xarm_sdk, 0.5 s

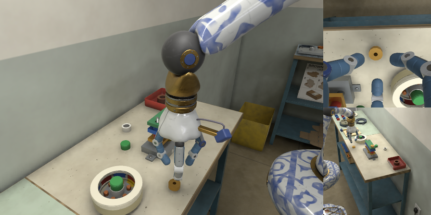R 415 266 83, 0 -1 -100, 54 84 -1, 41, tips 0 -29 146, 25 15 146, -25 15 147. Base. Camera 252 610 431, 46 -75 -47, -86 -52 0
arm.set_servo_cartesian([415.2, 266.4, 82.8, -179.5, 0.4, 147.6])
arm.set_gripper_position(248)
arm.move_thumb(0.0, -28.7, 146.3)
arm.move_index(24.8, 14.5, 146.5)
arm.move_middle(-24.7, 14.6, 146.5)
base.move(0.0, 0.0, 0.0)

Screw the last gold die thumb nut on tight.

arm.set_servo_cartesian([415.3, 266.5, 75.9, -179.9, 0.5, 149.9])
arm.move_thumb(0.0, -28.4, 146.4)
arm.move_index(24.3, 14.2, 146.5)
arm.move_middle(-24.9, 14.6, 146.4)
base.move(-0.1, -0.1, 0.0)
